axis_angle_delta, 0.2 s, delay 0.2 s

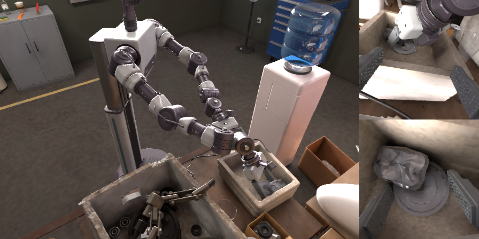R 761 -507 35, 55 -18 -82, -31 -95 0, 81. L 628 -390 110, 56 -79 -24, -82 -58 0, 104. Camera 564 -1108 868, -18 73 -66, 97 22 -2

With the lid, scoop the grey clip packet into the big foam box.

right position: 0.8 0.6 -0.1; rotation: -0.14 -0.64 0.75 5.2; gripper: 6.7
left position: -0.1 -0.1 -0.5; rotation: 0.72 0.50 -0.47 1.2
